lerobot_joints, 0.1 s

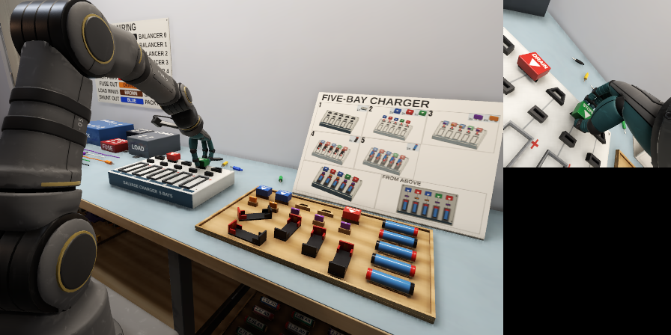R joints -28 19 -7 95 -18 32 32, 549 181 882, 1 1 -100, 100 6 1, 24, tips 12 21 104, 18 58 105, 2 58 105. Torso joints 406. Base. Camera -40 -338 1130, 82 48 -32, 51 -86 3
{"j1.pos": -28.3, "j2.pos": 19.1, "j3.pos": -6.8, "j4.pos": 94.8, "j5.pos": -17.8, "j6.pos": 31.6, "j7.pos": 31.8, "grip.pos": 30, "thumb_x.pos": 11.6, "thumb_y.pos": 21.1, "thumb_z.pos": 104.0, "index_x.pos": 18.4, "index_y.pos": 57.6, "index_z.pos": 105.0, "middle_x.pos": 2.5, "middle_y.pos": 58.1, "middle_z.pos": 105.1, "t1.pos": 406.4, "forward.pos": 0.0, "left.pos": 0.0, "turn_left.pos": 0.0}

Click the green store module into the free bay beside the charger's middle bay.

{"j1.pos": -28.3, "j2.pos": 18.7, "j3.pos": -6.7, "j4.pos": 94.8, "j5.pos": -17.6, "j6.pos": 32.1, "j7.pos": 31.6, "grip.pos": 39, "thumb_x.pos": 11.6, "thumb_y.pos": 15.1, "thumb_z.pos": 104.0, "index_x.pos": 19.4, "index_y.pos": 62.6, "index_z.pos": 105.0, "middle_x.pos": 2.5, "middle_y.pos": 64.1, "middle_z.pos": 105.1, "t1.pos": 406.4, "forward.pos": 0.1, "left.pos": 0.1, "turn_left.pos": 0.0}
